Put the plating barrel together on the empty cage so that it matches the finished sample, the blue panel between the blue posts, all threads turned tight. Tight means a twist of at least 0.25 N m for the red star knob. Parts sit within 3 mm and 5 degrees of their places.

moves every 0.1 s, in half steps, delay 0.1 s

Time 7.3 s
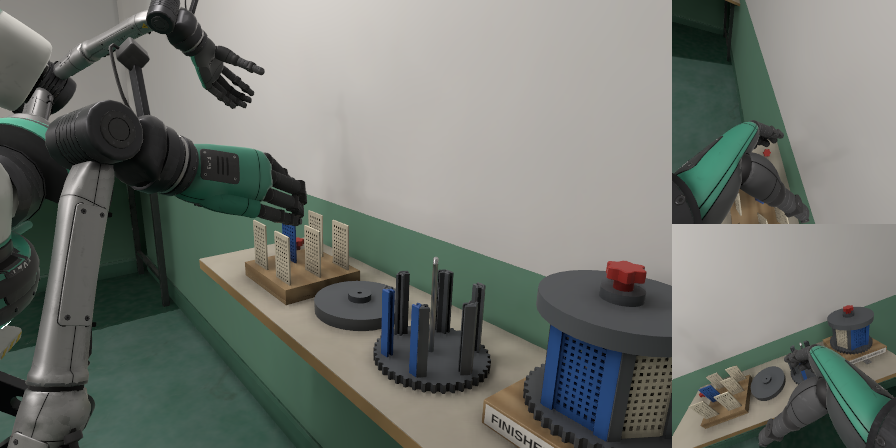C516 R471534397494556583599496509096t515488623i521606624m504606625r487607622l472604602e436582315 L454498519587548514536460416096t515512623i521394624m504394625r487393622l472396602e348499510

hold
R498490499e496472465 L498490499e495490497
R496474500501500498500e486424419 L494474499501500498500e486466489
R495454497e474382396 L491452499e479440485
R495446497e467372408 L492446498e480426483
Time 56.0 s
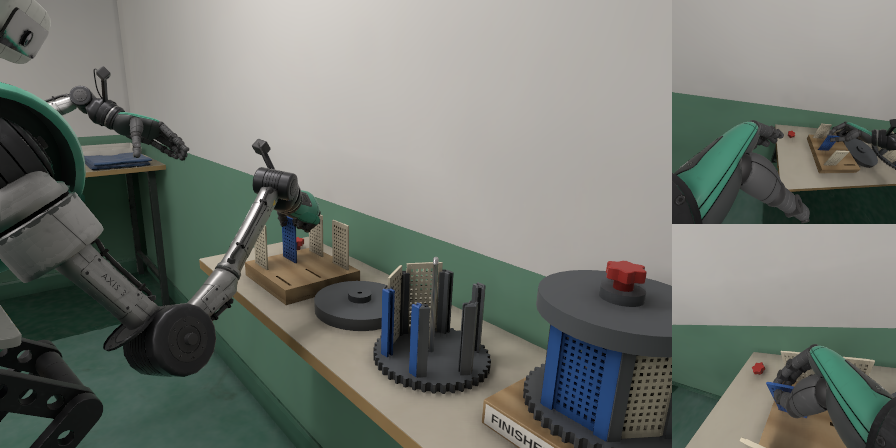C516 R471571509459569560582500557000t515539624i524554625m506554625r490540560l479540554e442582398 L396536538554564446429500430096t515512623i521394624m504394625r487393622l472396602e277531516

R513432469
R530432442
R542448414r499501498l500501498
R550460396499498502500
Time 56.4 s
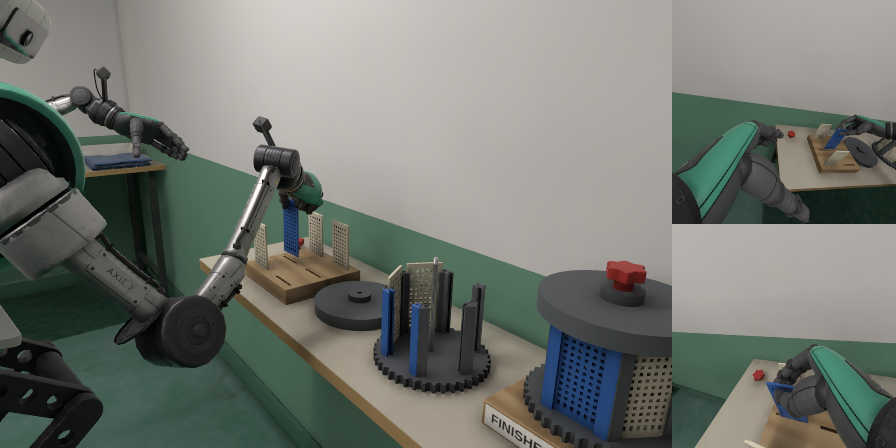C516 R475560501459569560582499557000t515539624i524554625m506554625r490541558l479541553e447579395 L395536538554564446429500430096t515512623i521394624m504394625r487393622l472396602e277531516

R551466390
R551466390r500502499
R551468390
R551466390
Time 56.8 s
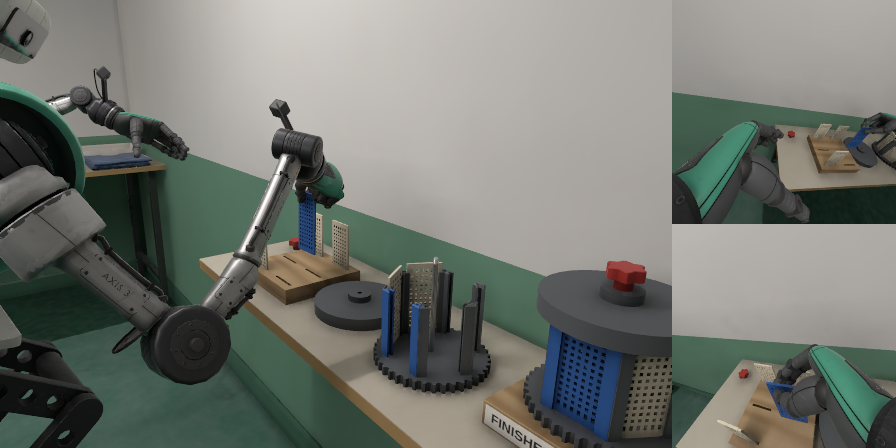C516 R487552477458568560582500557000t515539624i524554625m506554625r490543556l478542551e451577383 L396536538554564446429500430096t515512623i521394624m504394625r487393622l472396602e277531516

R553466391500500500500
R553466391
R553466391
R551466390
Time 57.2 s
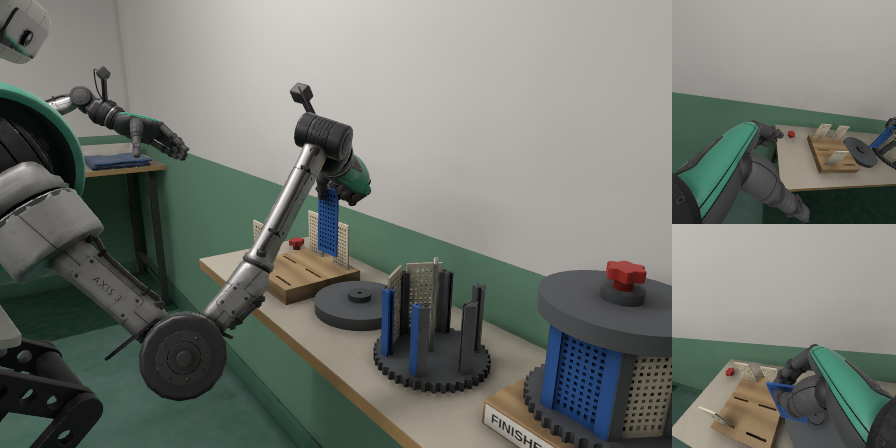C516 R497546458459568560582500557000t515539624i524554625m506554625r490543556l478542551e454574373 L396536538554564446429500430096t515512623i521394624m504394625r487393622l472396602e277531516

R551466392
R551466392
R553466392
R553466393
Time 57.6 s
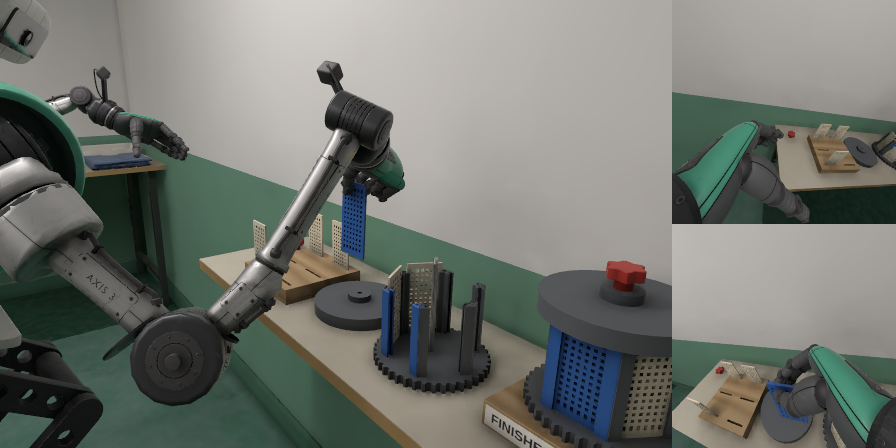C516 R508539437459568560582500557000t515539624i524554625m506554625r490543556l478542551e458568366 L396536538554564446429500430096t515512623i521394624m504394625r487393622l472396602e277531516

R551466392
R547476397e513454450
R542494408e505462449
R532516432
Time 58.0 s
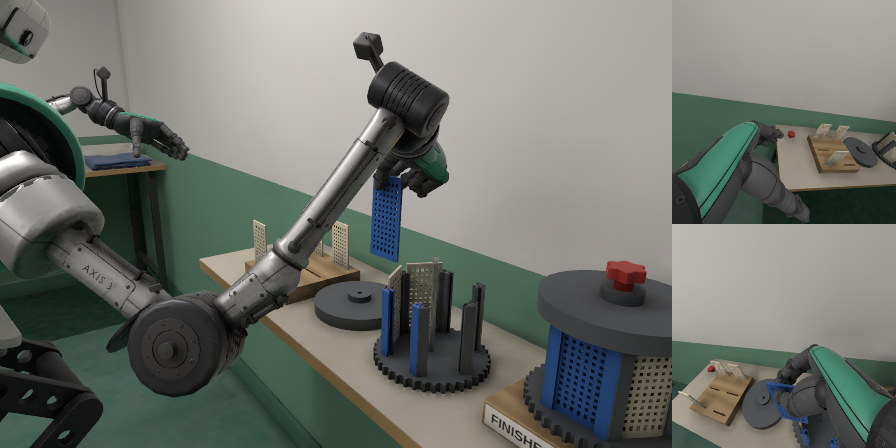C516 R519534416458568560582500557000t515539624i524554625m506554625r490543556l478542551e461560357 L396536538554564446429500430096t515512623i521394624m504394625r487393622l472396602e277531516

R517532465
R505532489
hold
hold
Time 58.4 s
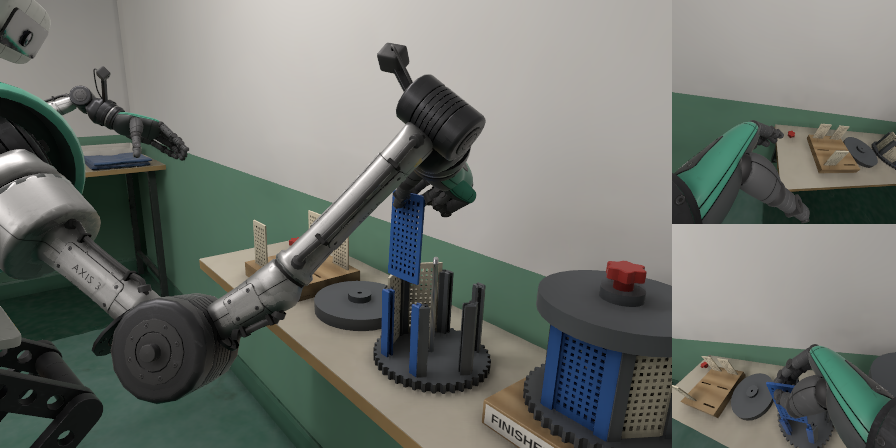C516 R522539409458568560582500557000t515539624i524554625m506554625r490543556l478542551e459561356 L396536538554564446429500430096t515512623i521394624m504394625r487393622l472396602e277531516

hold
R500500500
hold
R500502500501502498500
R496506499504506495500
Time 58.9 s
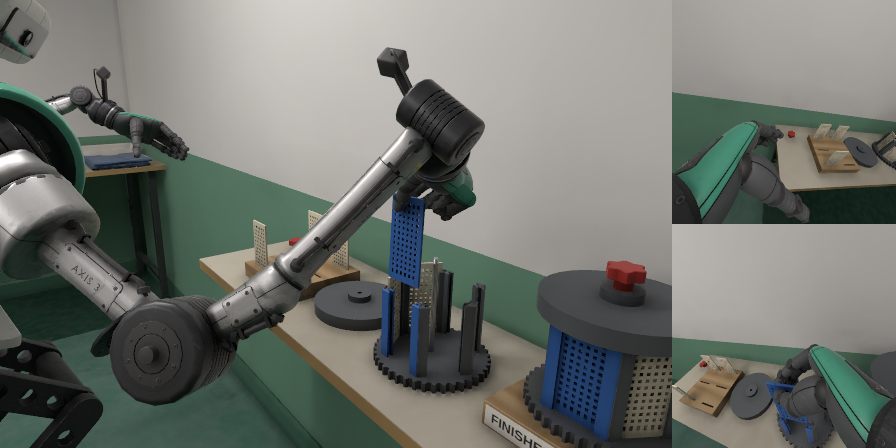C516 R522539409460568561583499556000t515539624i524554625m506554625r490543556l478542551e459561356 L396536538554564446429500430096t515512623i521394624m504394625r487393622l472396602e277531516

R494510498506508495500
R494518498505508497500
R498520499
R500522500
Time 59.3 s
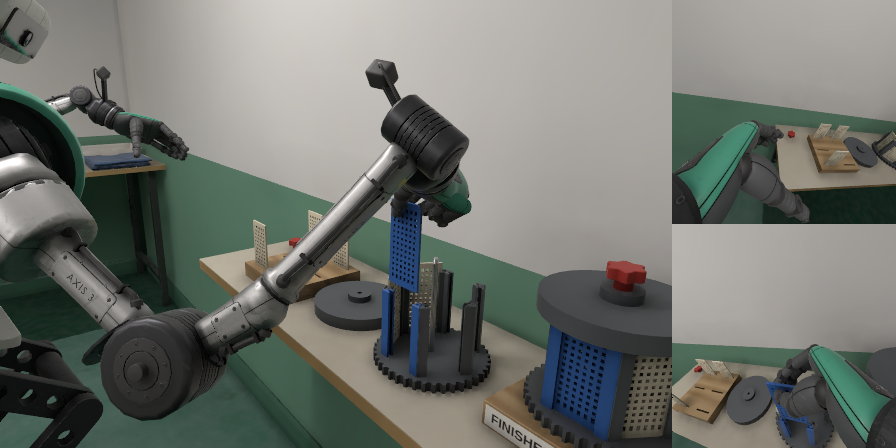C516 R521542409464567564585496552000t515539624i524554625m506554625r490543556l478542551e456566356 L396536538554564446429500430096t515512623i521394624m504394625r487393622l472396602e277531516

R500514500
R498508499
R498502499501500498500
hold
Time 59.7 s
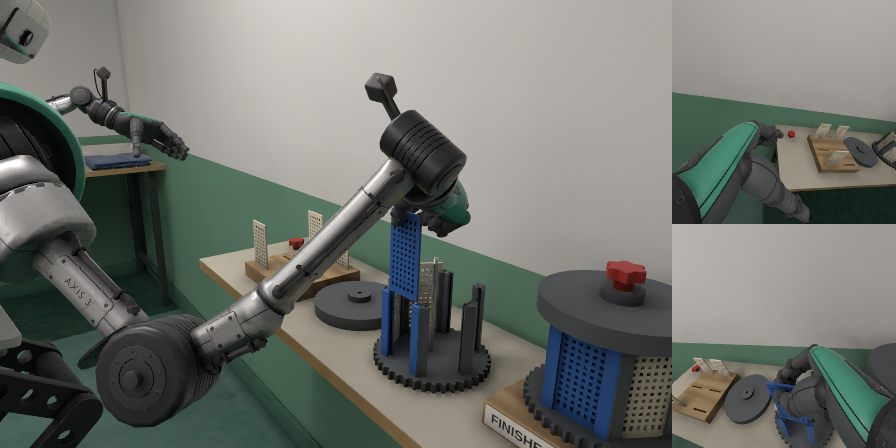C516 R521545409464567564585495552000t515539624i524554625m506554625r490543556l478542551e455567357 L396536538554564446429500430096t515512623i521394624m504394625r487393622l472396602e277531516

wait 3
R501496498
R501498498
R500502500
R500508500
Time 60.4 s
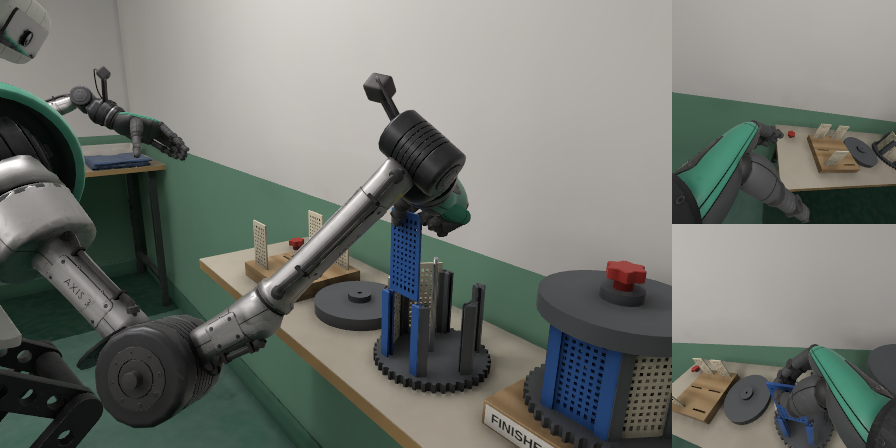C516 R521545409464568564585495552000t515539624i524554625m506554625r490543556l478542551e455567357 L396536538554564446429500430096t515512623i521394624m504394625r487393622l472396602e277531516

R500510500
R498510499
R498508499
R500504500
